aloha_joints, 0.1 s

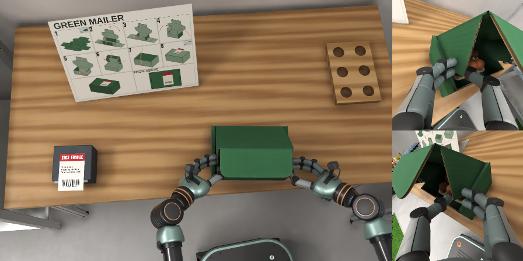R joints -29 5 112 60 -42 50, 406 -124 128, 67 57 -47, 41 -81 -42, 17, tips 0 -19 146, 12 16 147, -12 16 146. L joints -15 4 99 65 -52 40, 463 95 120, 57 -69 -44, -57 -72 39, 5, tips 0 11 146, 12 -9 147, -12 -12 148. Torso joints 850. Base. Camera 215 200 1322, 28 -5 -96, -18 -98 0
[-0.259, 0.065, 1.736, 1.126, -0.902, 0.703, 0.04, 0.000, 0.011, 0.146, 0.012, -0.009, 0.147, -0.012, -0.012, 0.148, -0.513, 0.093, 1.962, 1.051, -0.730, 0.881, 0.14, 0.000, -0.019, 0.146, 0.012, 0.016, 0.147, -0.012, 0.016, 0.146, 0.850, 0.000, 0.000, 0.000]

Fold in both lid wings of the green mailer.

[-0.247, 0.069, 1.713, 1.137, -0.919, 0.699, 0.00, 0.000, -0.003, 0.140, 0.012, -0.003, 0.145, -0.012, 0.002, 0.143, -0.509, 0.307, 2.022, 1.182, -0.774, 0.876, 0.40, 0.000, -0.037, 0.145, 0.012, 0.034, 0.147, -0.012, 0.034, 0.146, 0.849, 0.000, 0.000, 0.000]
